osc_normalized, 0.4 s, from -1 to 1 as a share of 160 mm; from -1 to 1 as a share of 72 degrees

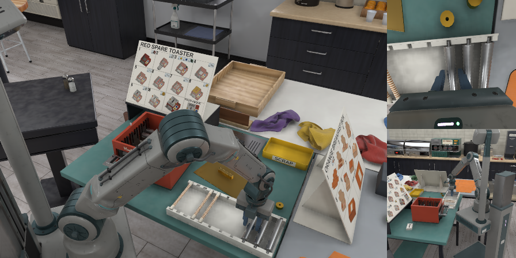R 560 -53 33, 0 0 -100, 65 -76 0, 32. Base. Camera 136 -634 913, 28 77 -58, 94 -35 0

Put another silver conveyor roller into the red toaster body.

[-0.002, -0.004, -0.003, 0.000, 0.000, 0.000, 0.73, 0.000, 0.000, 0.000]
